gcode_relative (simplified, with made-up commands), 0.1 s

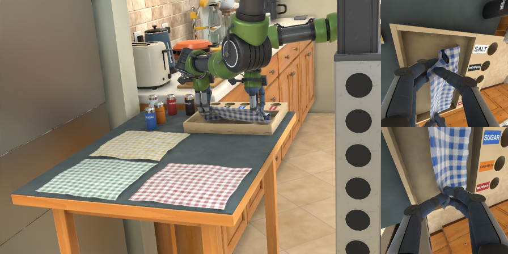R 222 -199 68, 0 -35 -94, 0 -94 35, 0, tips 0 -3 141, 12 6 144, -12 8 143. L 405 -213 74, 1 -35 -94, 0 -94 35, 0, tips 0 -11 138, 12 -20 145, -12 -18 145. Base. Camera -188 1393 525, 37 -88 -29, -93 -36 -9

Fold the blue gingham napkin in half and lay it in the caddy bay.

T1 G91 G1 X-0.1 Y3.0 Z-4.9
T2 G91 G1 X-0.1 Y3.1 Z-4.9 A0.5 B0.0 C0.0 S0.0
